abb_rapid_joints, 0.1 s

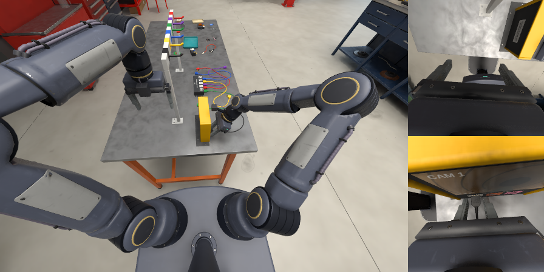R joints 15 38 24 105 -4 39 -83, 455 -75 35, 0 53 -85, 100 0 0, 34. L joints -24 14 -1 85 -18 89 25, 420 150 274, 0 0 -100, 0 -100 0, 110. Torso joints 484. Camera 42 -5 634, 54 -4 -84, -7 -100 0
T_ROB_R: MoveAbsJ [15.0,37.7,24.2,105.0,-4.3,39.1,-82.5], vmax, fine, tool0;
T_ROB_R: g_MoveTo 34.1;
T_ROB_L: MoveAbsJ [-24.3,14.1,-1.0,85.4,-18.1,88.8,25.0], vmax, fine, tool0;
T_ROB_L: g_MoveTo 110.0;
Set_torso [484.0];

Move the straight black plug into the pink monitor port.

T_ROB_R: MoveAbsJ [15.0,37.7,24.2,104.9,-4.2,39.2,-82.5], vmax, fine, tool0;
T_ROB_R: g_MoveTo 0.1;
